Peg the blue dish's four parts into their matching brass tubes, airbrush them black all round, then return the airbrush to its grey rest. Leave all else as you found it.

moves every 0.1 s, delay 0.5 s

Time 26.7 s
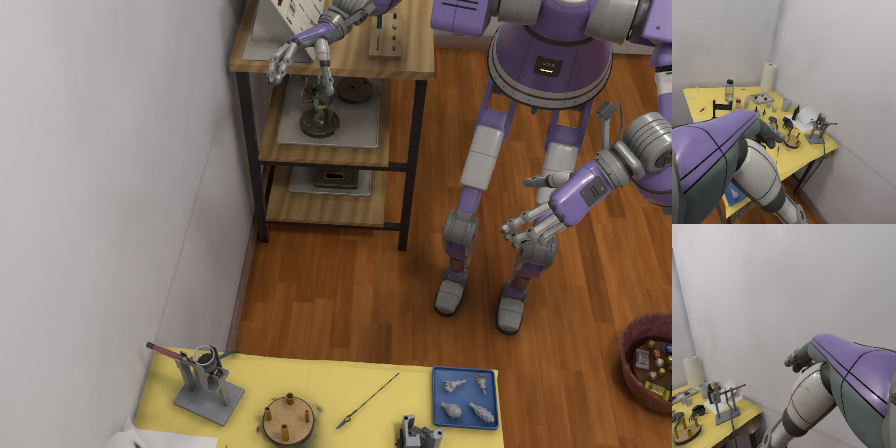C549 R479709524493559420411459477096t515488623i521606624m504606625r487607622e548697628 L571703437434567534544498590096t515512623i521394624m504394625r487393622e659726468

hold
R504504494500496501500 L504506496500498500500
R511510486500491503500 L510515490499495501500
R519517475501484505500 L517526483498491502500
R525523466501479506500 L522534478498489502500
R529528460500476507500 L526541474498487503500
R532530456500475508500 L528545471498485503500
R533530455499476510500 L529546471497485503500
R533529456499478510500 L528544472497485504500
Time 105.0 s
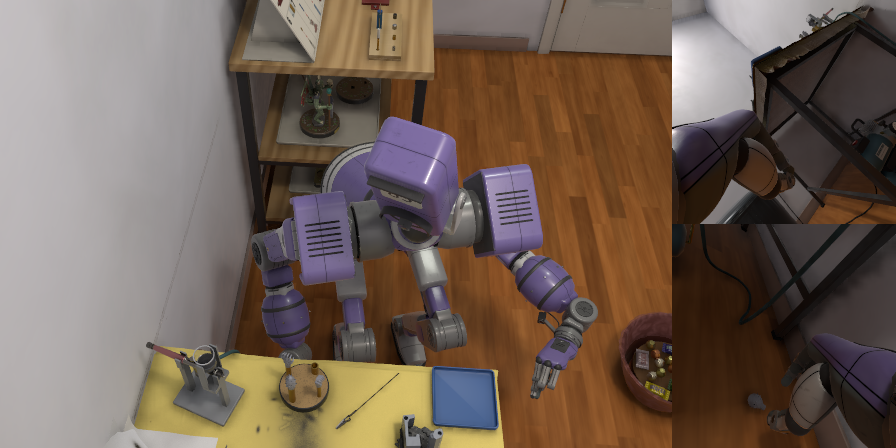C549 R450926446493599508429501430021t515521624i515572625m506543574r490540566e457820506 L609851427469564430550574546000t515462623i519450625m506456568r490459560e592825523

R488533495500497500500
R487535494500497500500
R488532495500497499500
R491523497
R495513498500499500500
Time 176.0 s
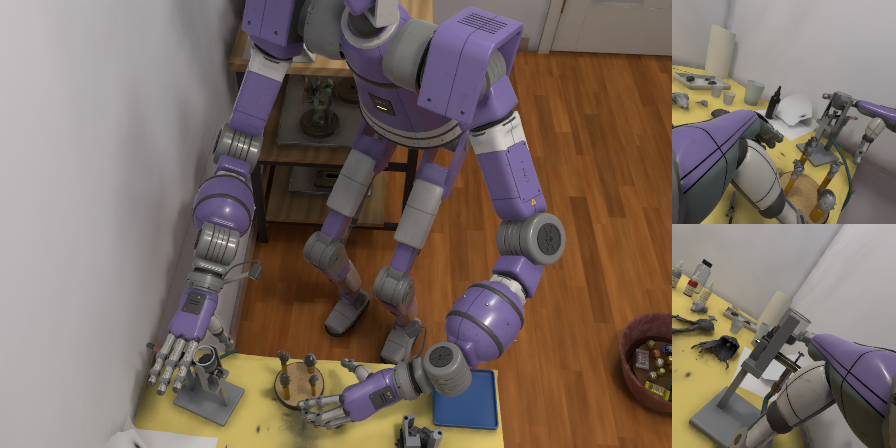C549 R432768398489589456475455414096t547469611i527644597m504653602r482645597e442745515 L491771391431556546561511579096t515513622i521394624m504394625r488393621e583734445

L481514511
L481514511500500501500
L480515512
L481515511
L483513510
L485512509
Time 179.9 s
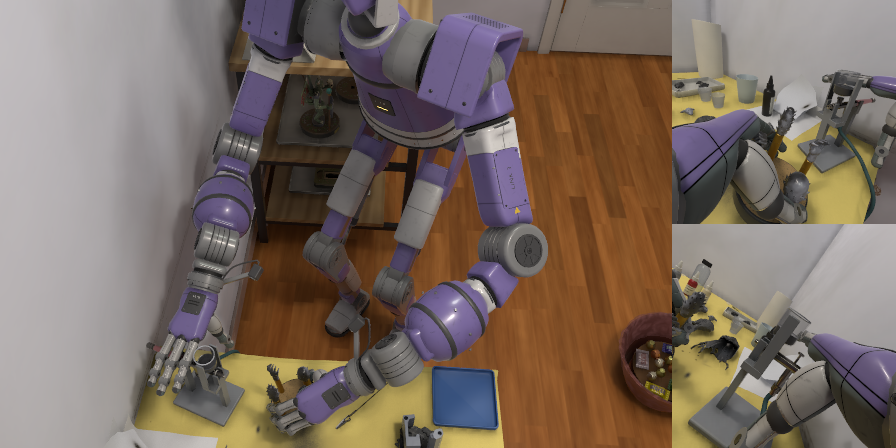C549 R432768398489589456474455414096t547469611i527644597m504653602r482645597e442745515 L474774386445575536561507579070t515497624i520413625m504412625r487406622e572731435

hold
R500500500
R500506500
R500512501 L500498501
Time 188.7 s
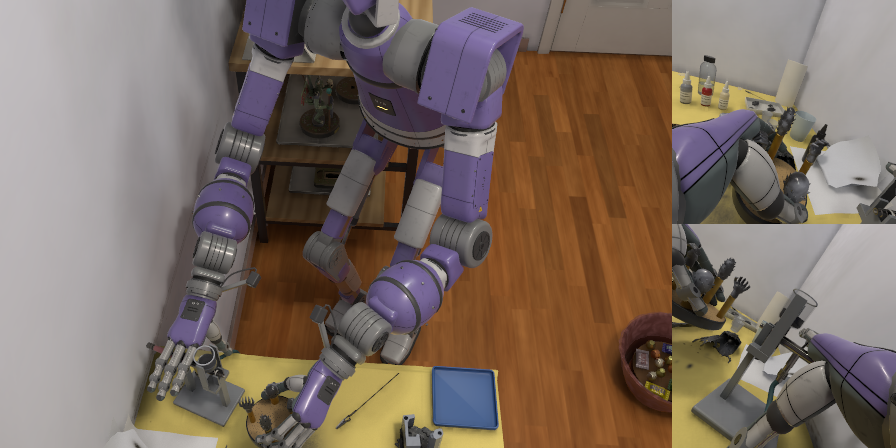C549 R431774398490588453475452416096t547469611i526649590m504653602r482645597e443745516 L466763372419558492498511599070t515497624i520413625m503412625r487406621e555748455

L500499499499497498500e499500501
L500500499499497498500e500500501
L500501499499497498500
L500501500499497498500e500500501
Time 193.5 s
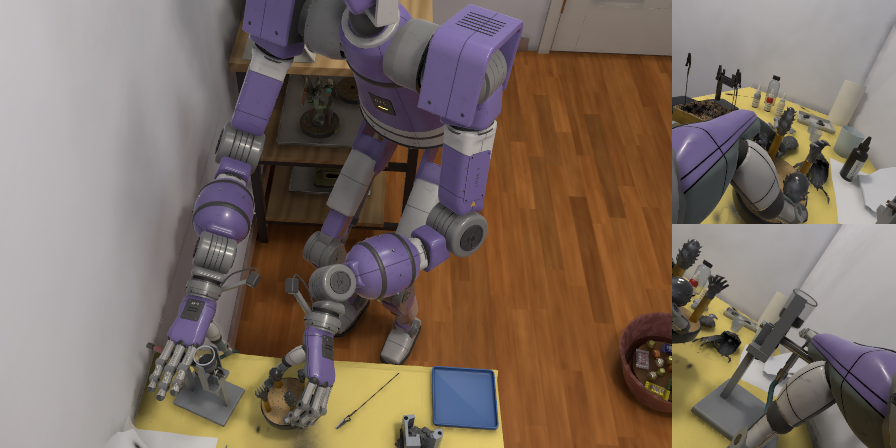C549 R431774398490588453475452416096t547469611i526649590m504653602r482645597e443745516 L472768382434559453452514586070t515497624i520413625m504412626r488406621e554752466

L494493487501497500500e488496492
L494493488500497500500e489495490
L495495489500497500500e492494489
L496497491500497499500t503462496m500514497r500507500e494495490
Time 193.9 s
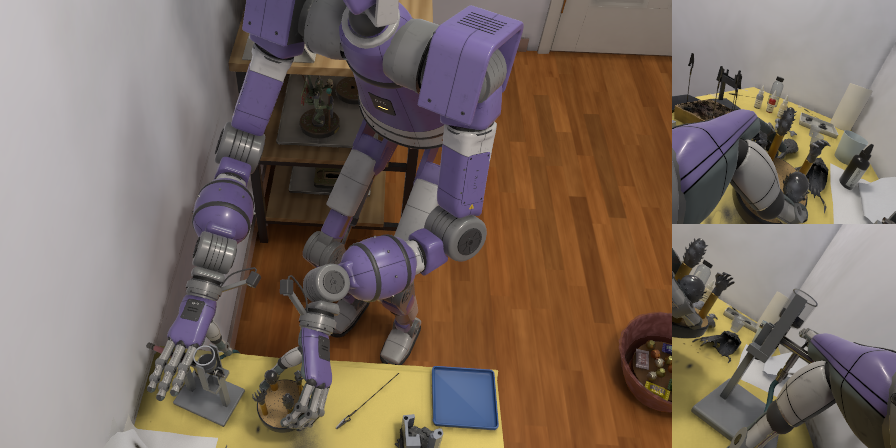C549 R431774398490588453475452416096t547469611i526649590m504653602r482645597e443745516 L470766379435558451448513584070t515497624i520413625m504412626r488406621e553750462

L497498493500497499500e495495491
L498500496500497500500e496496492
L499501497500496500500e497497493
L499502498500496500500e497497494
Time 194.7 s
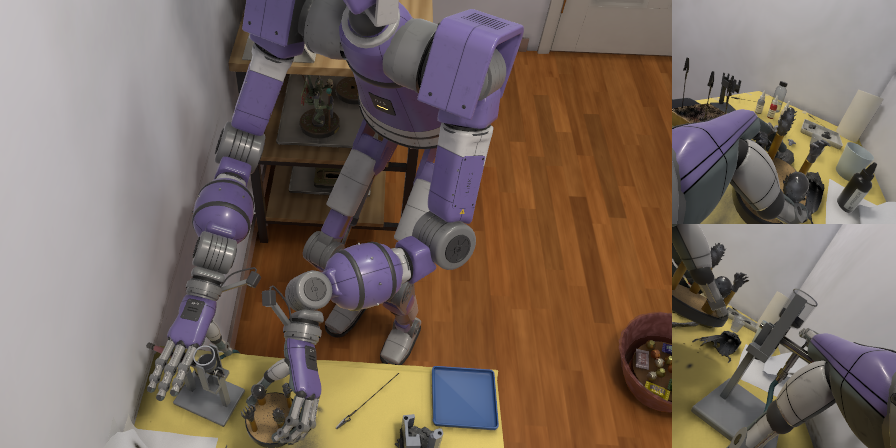C549 R431774398490588453475452416096t547469611i526649590m504653602r482645597e443745516 L467762371439557445440512579069t515497624i520413625m504412625r487406621e546746454

L502504503501497500500
L501503503
hold
hold
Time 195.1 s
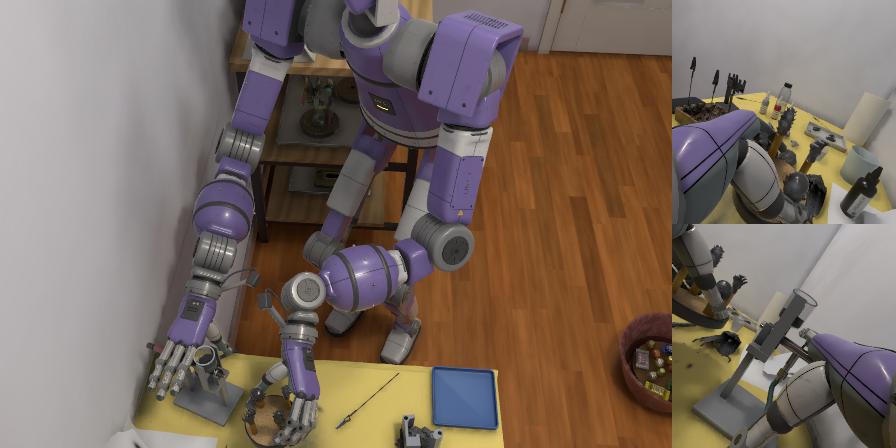C549 R431774398490588453475452416096t547469611i526649590m504653602r482645597e443745516 L467763370441557442437512577069t515497624i520413625m504413625r487406621e545745452

L500500499
L500500500
L502503504500499500500
L504506509500497500500
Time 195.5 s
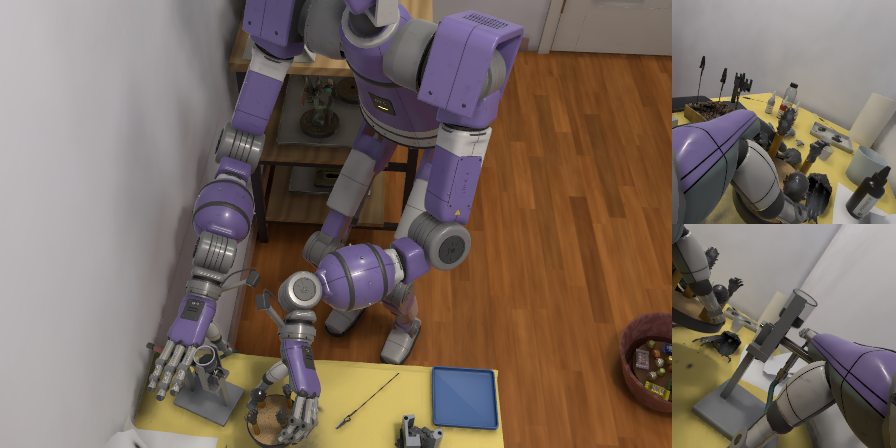C549 R431774398490588453475452416096t547469611i526649590m504653602r482645597e443745516 L468765372444557440433512574069t515497624i520413625m504413625r487406621e544746453

L506508513500497500500
L506507514500497500500
L507508516500497499500
L506508516500497499500
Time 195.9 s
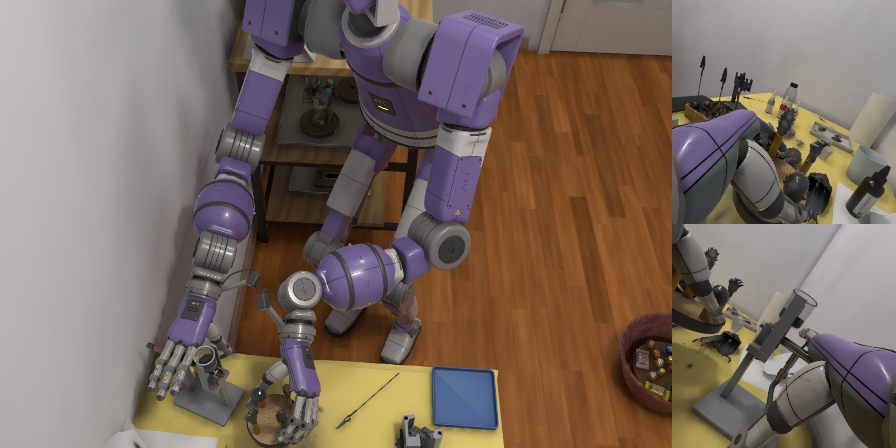C549 R431774398490588453475452416096t547469611i526649590m504653602r482645597e443745516 L468765372444557440434512574069t515497624i520413625m504413625r487406621e544746453

R500518503 L504505510
R501516502 L503502503500499500500
R502511502 L513502499501499500500e511501499
R502505502 L525504498501498500500e521502500
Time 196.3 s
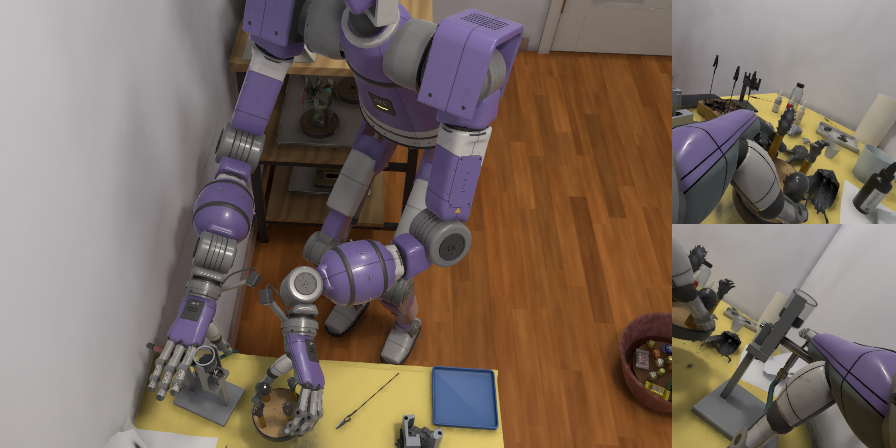C549 R431774398490588453475452416096t547469611i526649590m504653602r482645597e443745516 L470768376446557438431512571069t515497624i520413625m504412625r487406621e545748457

R502499502 L533505499501497501500e526502503
R501493501 L533507504500496501500e525503508
R501489501 L522509514500494501500e514504513
R501486500 L510511524501493501500
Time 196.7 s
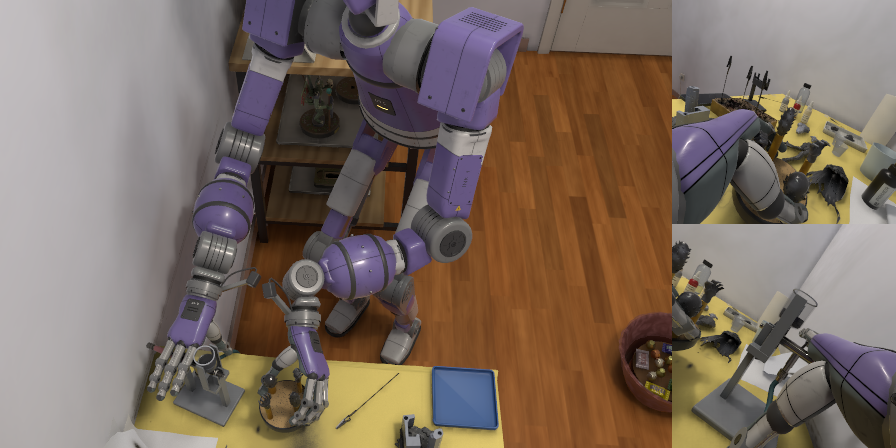C549 R431774398490588453475452416096t547469611i526648590m504653602r482645597e443745516 L472770381448557436429513569069t515497624i520413625m504413625r487406621e546750461

R500489500 L492510529501494501500
L481508527500496501500
L477507522500497500500
R500500500 L482508517
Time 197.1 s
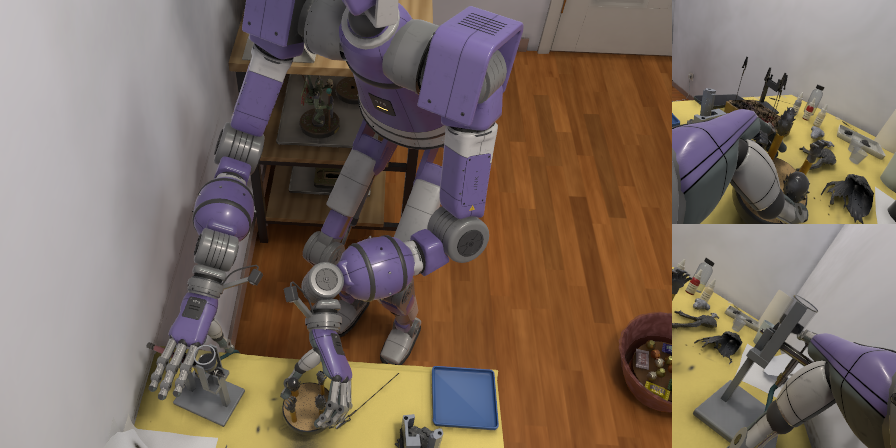C549 R432772398490589456475455414096t547469611i527645595m504653602r482645597e443745515 L484773381450556434426511566069t516497624i520413625m504413625r487406621e556751462

L489509510501499500500
L496509504
L499505501
hold
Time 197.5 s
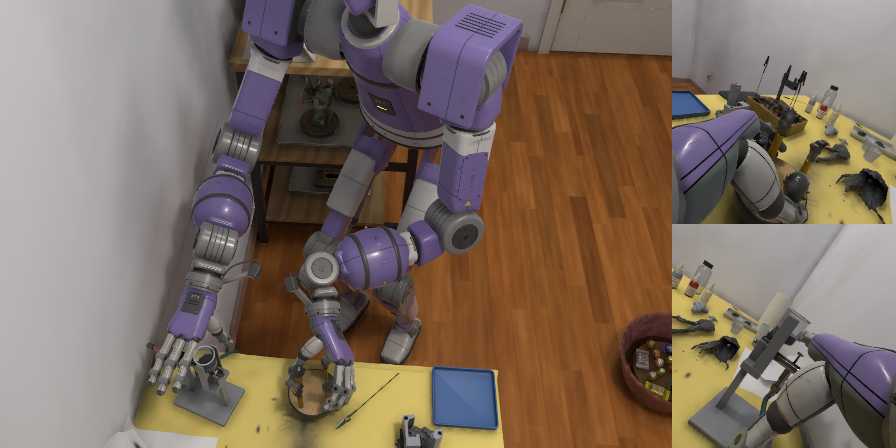C549 R432768398489589456475455414096t547469611i527644597m504653602r482645597e442744515 L483777391454556431421510560069t516497624i520413625m504412625r487406621e553753470

hold
hold
hold
L500501500500500500500t501471498i501515500m500510498r500505500
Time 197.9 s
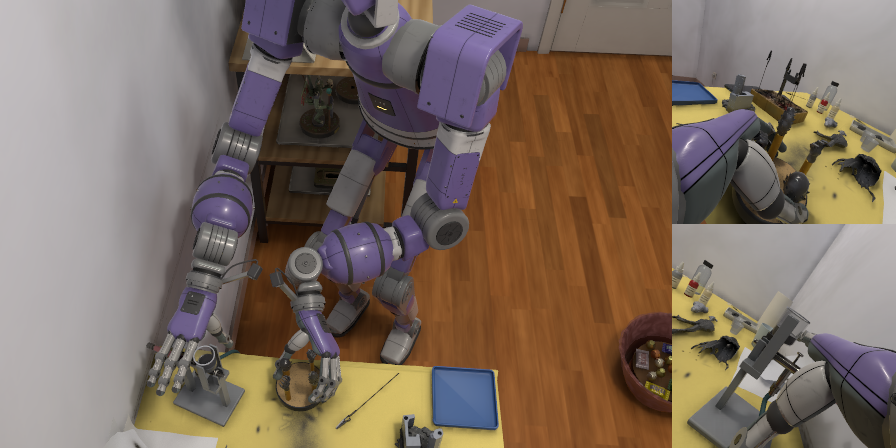C549 R432768398489589456475455414096t547469611i527644597m504653602r482645597e442744515 L478781395456556430419509558069t516497624i520413625m504412625r487406621e547753472

L501501502t500490500i500505500m500504499r500502500
L507497511t500501500i500499500m500499500r500499500e510502504
L514490522t500501500i500499500m500498500r500499500e520503510
L521476529503503500500t500502500i500499500m500498500r500498500
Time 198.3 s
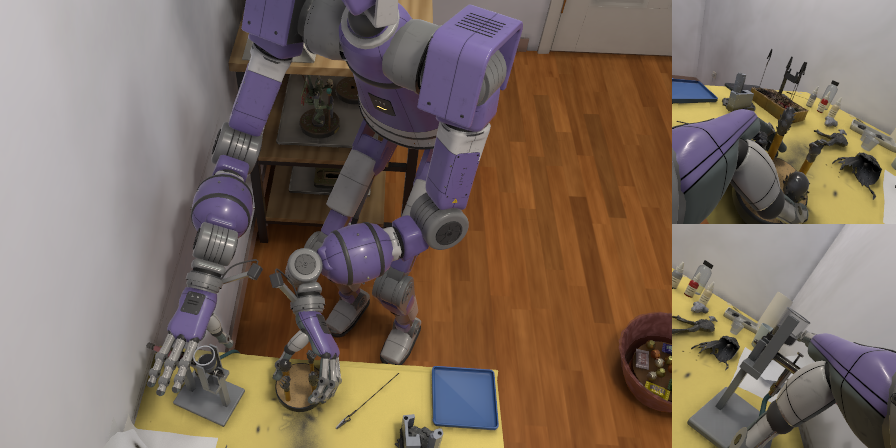C549 R432768398489589456475455414096t547469611i527644597m504653602r482645597e442744515 L478782395456556430419509559069t516497624i520413625m504412625r487406621e547753472

L523467528507507499500t500501500i500499500m500498500r500498500
L518471514513513498500t499503500i500495501m500497500r500494500
L508483497518518498500t500508500i501489501m500490500r500490500e527494482
L503489487521522498500t500512499i501485499m500486500r500491500e525491469
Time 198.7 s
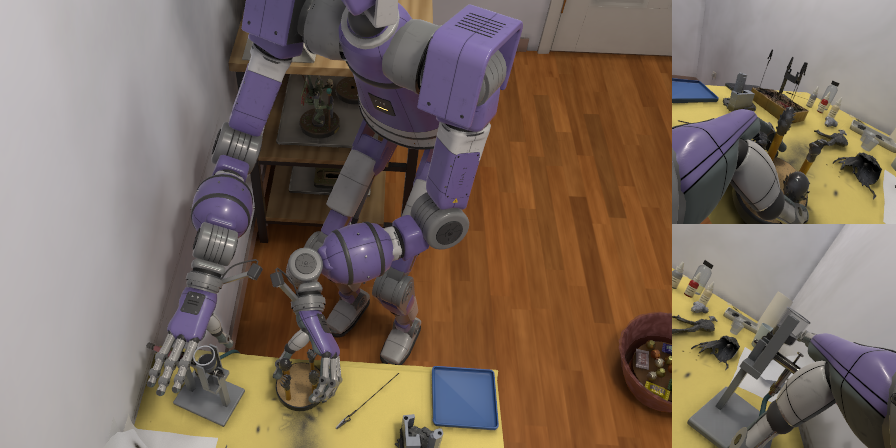C549 R432768398489589456475455414096t547469611i527644597m504653602r482645597e442744515 L478782397456556430419509559072t515498624i520412625m504412625r487405621e548754473

L502490486520523498500t500509499i501490498e522488464
L503491486518525497500
L503493486515526496500
L502495485512528497500i500498499
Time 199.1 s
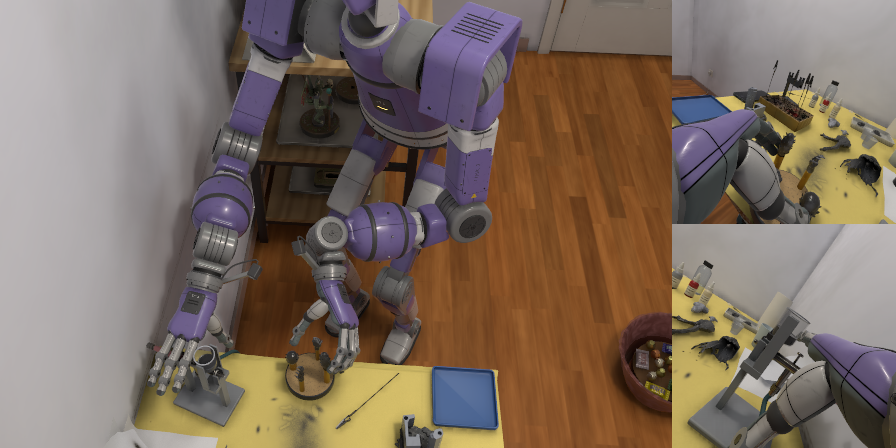C549 R432768398489589456475455414096t547469611i527644597m504653602r482645597e442744515 L486772407452561437424506564078t515501624i520409625m504408625r487403621e561754477

L502497485509529499500
L503499485505529501500
L503500485502530504500
L503502486499529508500
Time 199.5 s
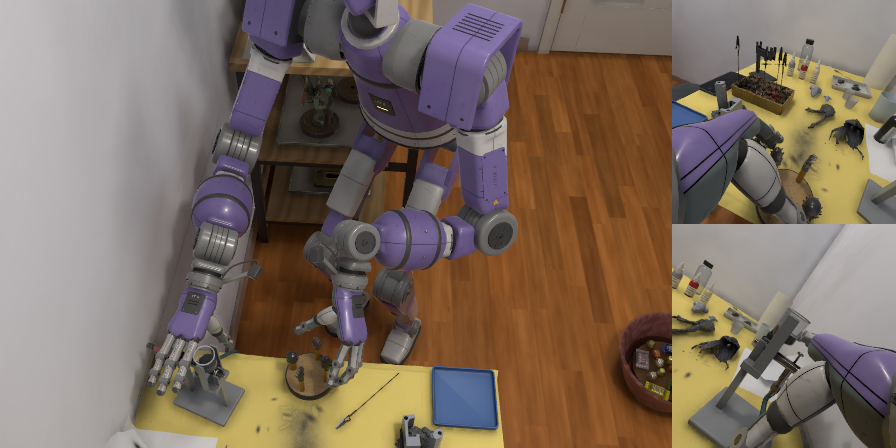C549 R432768398489589456475455414096t547469611i527644597m504653602r482645597e442745515 L487767403439576478450485585096t515513623i521396625m504394625r487394621e570749464

L503504487496527511500
L503507488495525514500
L503508488495525517500
L503509487495523518500
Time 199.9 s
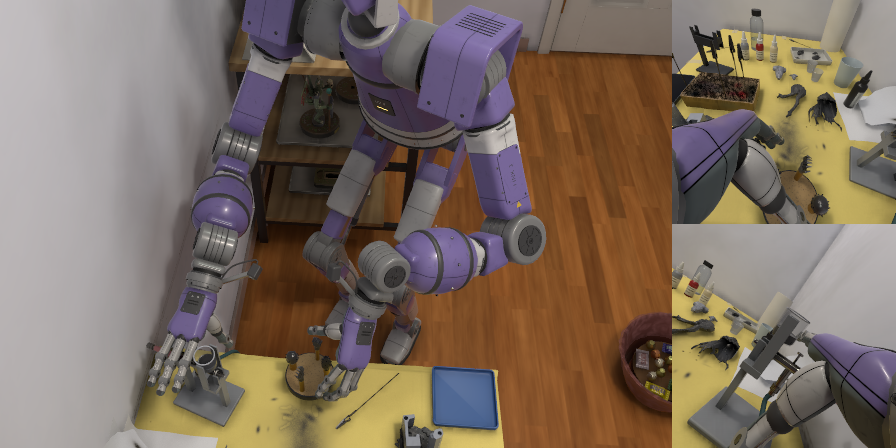C549 R432768398489589456475455414096t547469611i527644597m504653602r482645597e442744515 L488766398439578513487474596096t515513623i521398625m504394625r487394621e579741451

L503508488496519518500
L501507492497515515500
L501504495497511511500
L500502498498506506500
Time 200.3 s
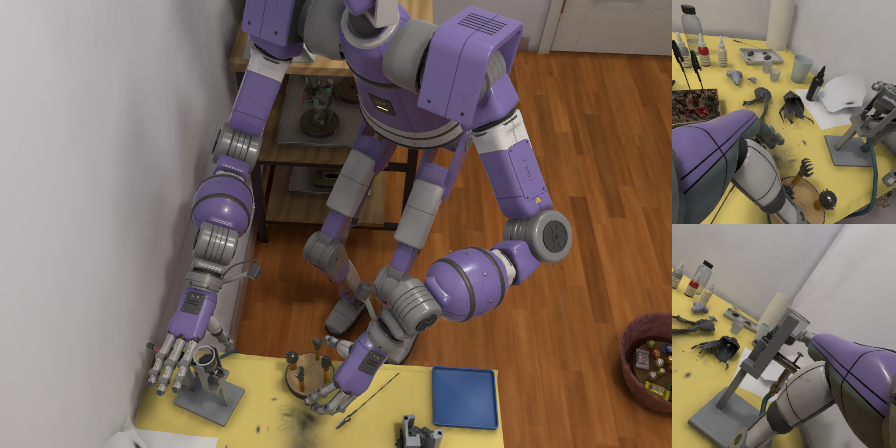C549 R432768398489589456475455414096t547469611i527644597m504653602r482645597e442744515 L489766394438571534528480594096t515513623i521398625m504394625r487394621e587733445

hold
L500501500
hold
L501501501
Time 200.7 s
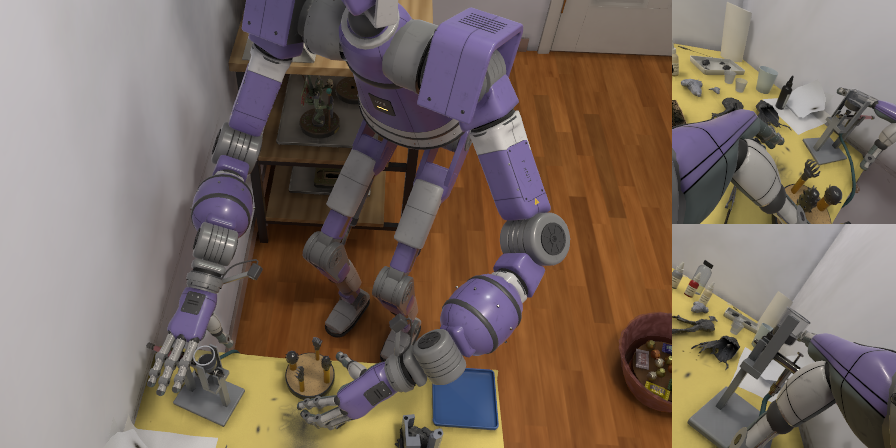C549 R432768398489589456475455414096t547469611i527644597m504653602r482645597e442745515 L490769390435558548556495583096t515513623i521398625m504394625r487394621e584733443

L505501507500495500500
L509501513500489500500
L512501519500484499500
L510502522500484500500
L499508522500488501500
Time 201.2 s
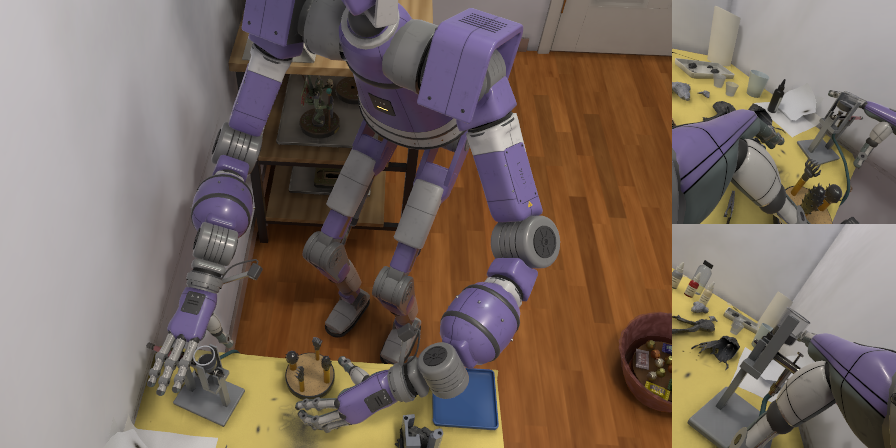C549 R432768398489589456475455414096t547469611i527644597m504653602r482645597e442744515 L490769389434556550561500579096t515513623i521398625m504394625r487394621e581734443

L486514518500493501500
L478518513
L477519510
L478518510
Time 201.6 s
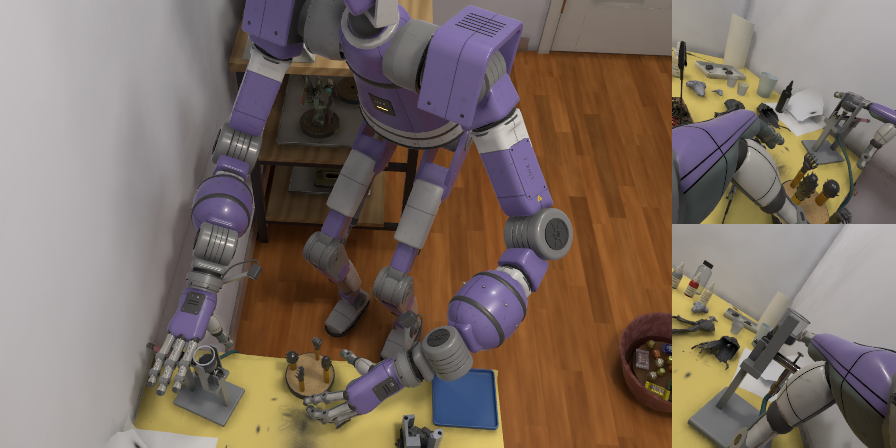C549 R432768398489589456475455414096t547469611i527644597m504653602r482645597e442744515 L493770393428556541550500587096t515513623i521398625m504394625r487394621e589734449

L481515508
L489509505
hold
L500500500
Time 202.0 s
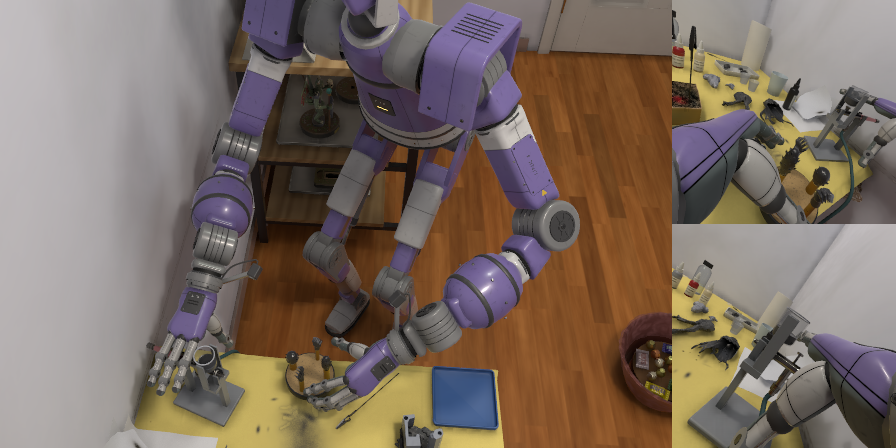C549 R432768398489589456475455414096t547469611i527644597m504653602r482645597e442744515 L489774401423556532539500592096t515513623i521398625m504394625r487394621e592737455

hold
Li501495498
hold
Li500496499
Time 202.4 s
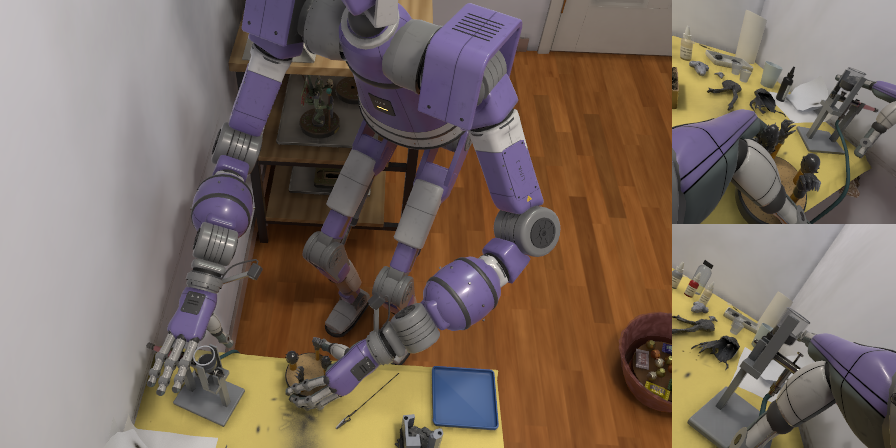C549 R432768398489589456475455414096t547469611i527644597m504653602r482645597e442745515 L481780404424556532539500592096t515513623i521398625m504394625r487394621e585741456

L501499501
Li500497499
hold
hold
Lt500494501i500508501m500505500r500507500
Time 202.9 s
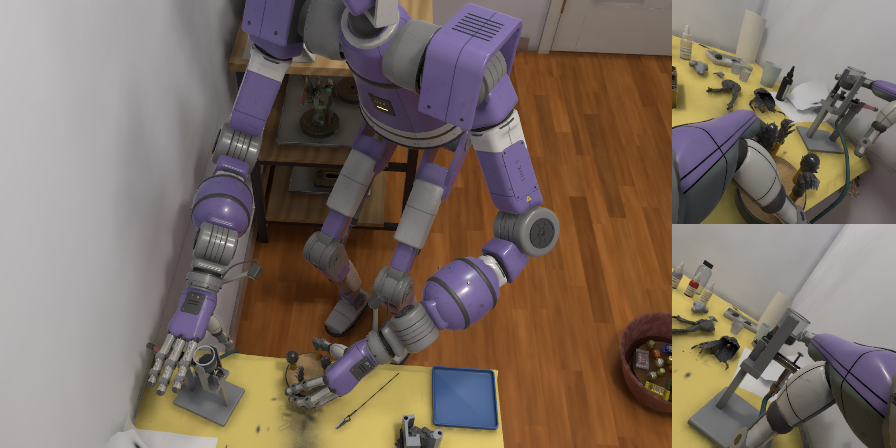C549 R432768398489589456475455414096t547469611i527644597m504653602r482645597e442744515 L481780404424556532539500592096t515513623i521398625m504394625r487394621e585741456

Lt500489502i500512502m500511500r500512500
Lt500488501i500512501m500512500r500513500
Lt500487500i500511500m500512500r500513500
Lt500489500i500510500m500512500r500500501
Li500510500m500512500
Lt500497500i500499500m500499500r501501500
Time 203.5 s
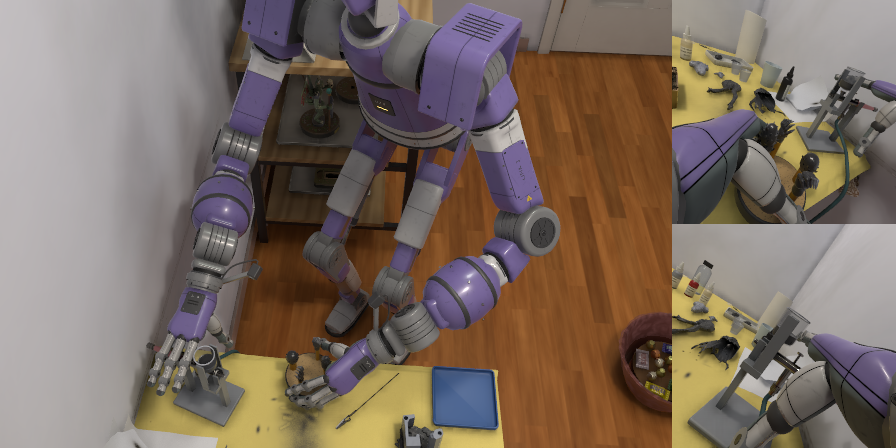C549 R432768398489589456475455414096t547469611i527644597m504653602r482645597e442744515 L481780404424556532539500592096t515512623i521396625m504395625r487395621e585741457

Lt500483500i500505500m500501499r501502500
Lt501468497i500512499m500505499r501503500
Lt502459494i499520499m500510499r500506501
L500500499t502463494i499519499m500511499r500507501
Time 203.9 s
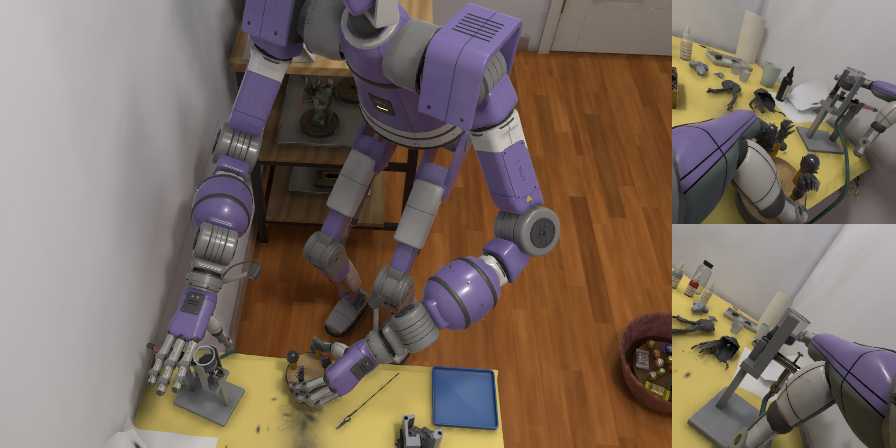C549 R432768398489589456475455414096t547469611i527644597m504653602r482645597e442744515 L481780404424556532539500592073t516498624i521412626m504410625r487405621e585741457

Lt502462493i499522498m500514498r500508501
hold
hold
Li500521498
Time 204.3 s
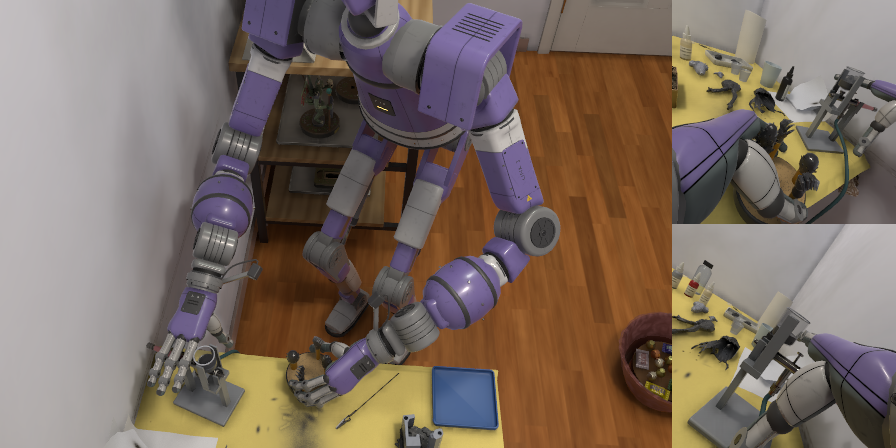C549 R432768398489589456475455414096t547469611i527644597m504653602r482645597e442744515 L481780404424556532539500592067t516494624i521413625m504411625r488403621e585741457

L500496499
L500490499500500499500
L498485495499501497500
L496483488497503492500
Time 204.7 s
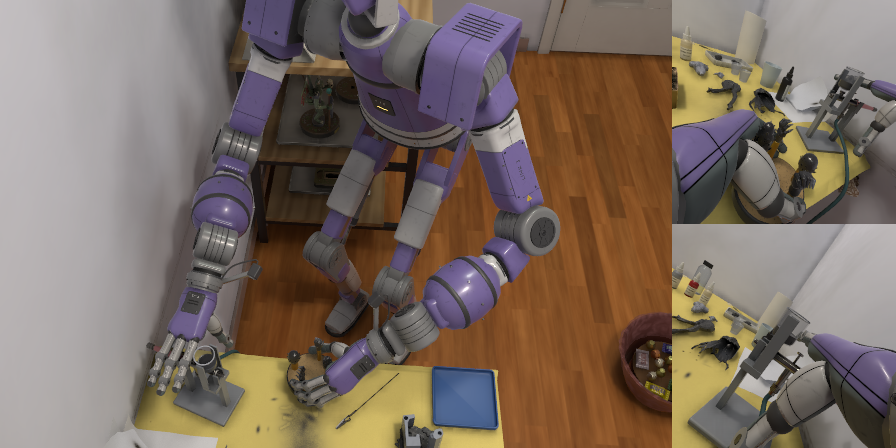C549 R432768398489589456475455414096t547469611i527644597m504653602r482645597e442744515 L481780404423556532539500592062t516491624i520415625m505414625r487403622e585741457

L495483480495506487500
R500501500500501500500 L493485474494507483500
L492486471494508481500
L491487471494509480500
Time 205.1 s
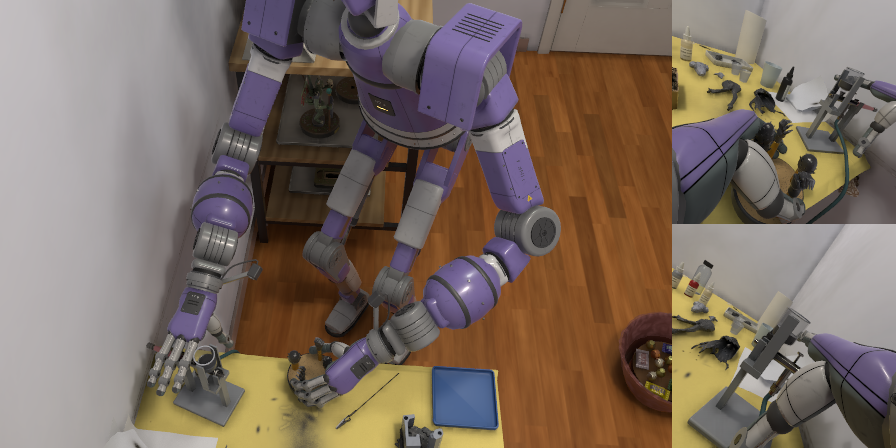C549 R432768398489589456475455414096t547469611i527644597m504653602r482645597e442745515 L481779404424556532539500592062t515491624i520416624m505414625r487403622e586741457

L492488473494509481500
L493489477495508484500
L495491483496506489500
L498495492498503495500
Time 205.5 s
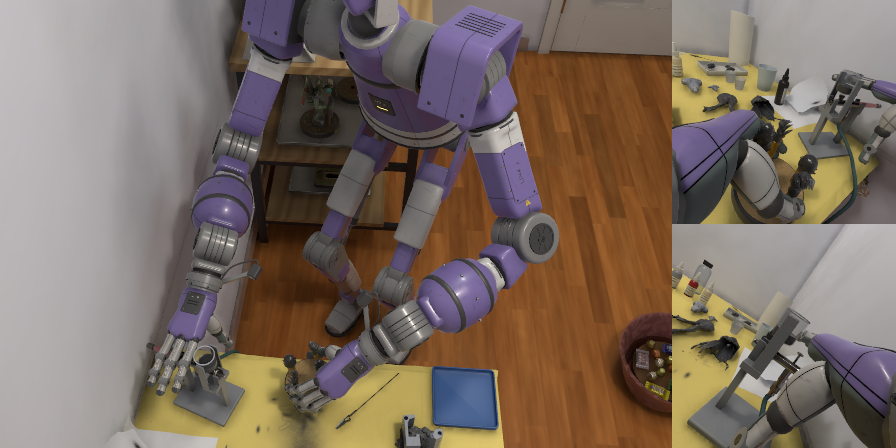C549 R432768398489589456475455414096t547469611i527644597m504653602r482645597e442745515 L480774397436569534545498589062t515491624i520416624m505414625r487403622e581738448

L500498499499501498500
hold
Lt504463493m499511498
hold
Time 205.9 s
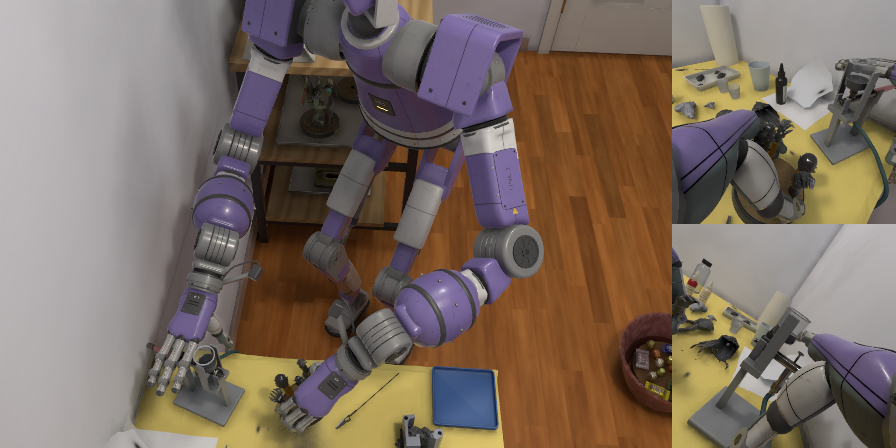C549 R432768398489589456475455414096t547469611i527644597m504653602r482645597e442745515 L478771387458584535554492584062t515491624i520416624m505414625r487403622e570731435

R500501500
R501506500
R501512501 L500498500499499500500
R501516501
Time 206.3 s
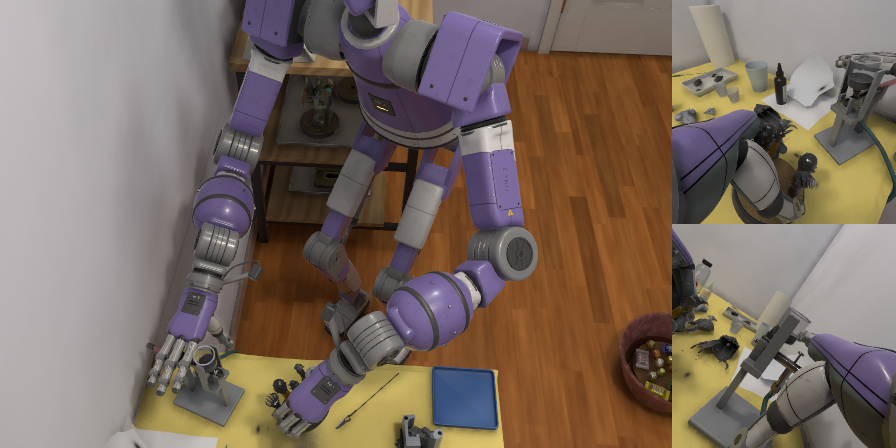C549 R432768398489589456475455414096t547469611i527644597m504653602r482645597e442745515 L477770384466588534556490582062t515491624i520416624m505414625r487403622e568730432

R500517501 L500498500499499499500
R499517501500500500500 L500498500
R499520502
R498520503 L499499500499500500500
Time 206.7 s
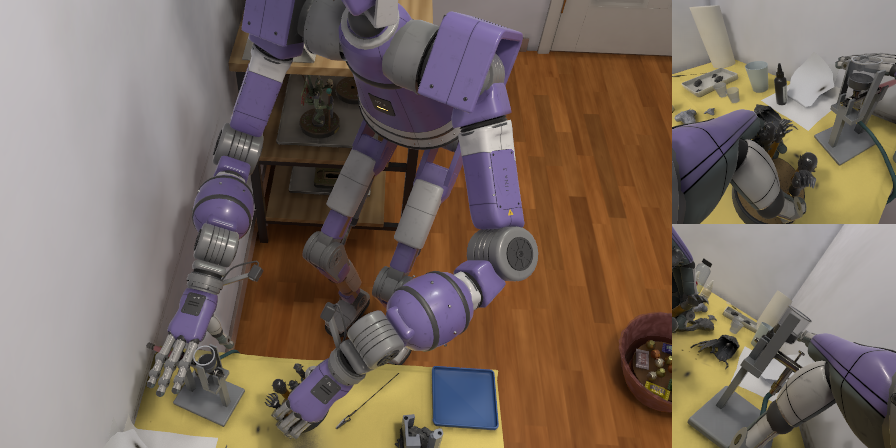C549 R432769398489589456475455414096t547469611i527644597m504653602r482645597e443745515 L477770384466587534556490582061t516491624i520416624m505414625r487403622e568730433

R497521503 L499499500499499500500
R496521504
L499499499
R496520504
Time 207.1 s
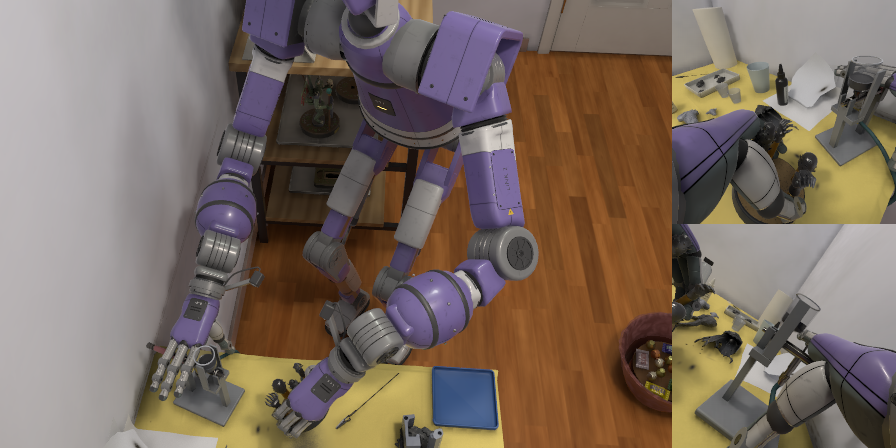C549 R432773398489588455475453415096t547469611i527646594m504653602r482645597e444746515 L477770385466588533555491583061t516491624i520416624m505414625r487403622e568730433

R497520504 Lt501463493i501520499m499511498r502508500
hold
hold
hold
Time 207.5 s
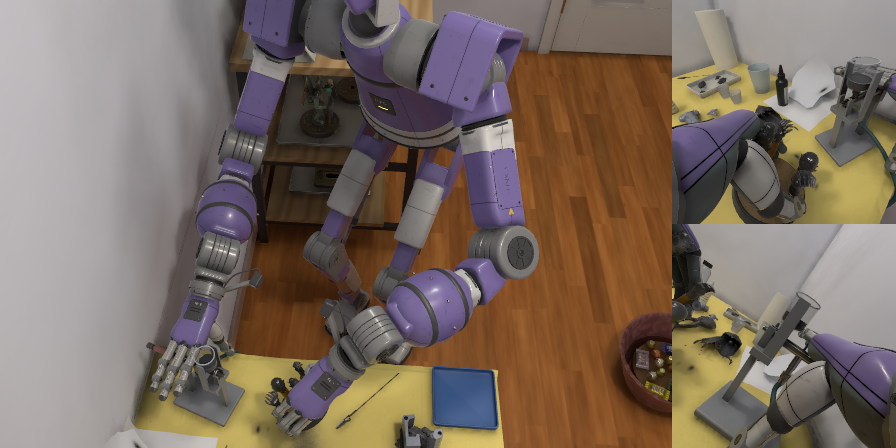C549 R432774397489587453475451416096t547469611i527648591m504653602r482645597e444746515 L477769385465588532555492583061t516491624i520416624m505414625r487403622e568730433

R500519502
hold
hold
R500520503
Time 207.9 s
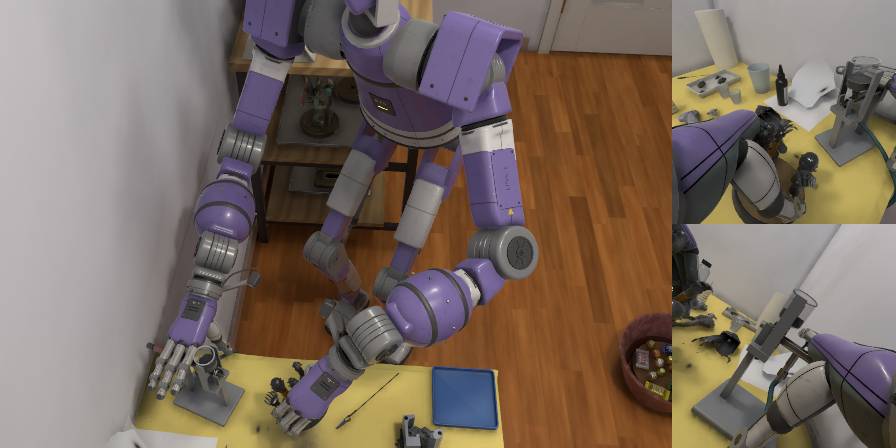C549 R431774398489587453475452416096t547469611i527648590m504653602r482645597e444746516 L477770385465588532555492583062t516491624i521415625m505414625r487403621e568730433

hold
hold
hold
L499500498
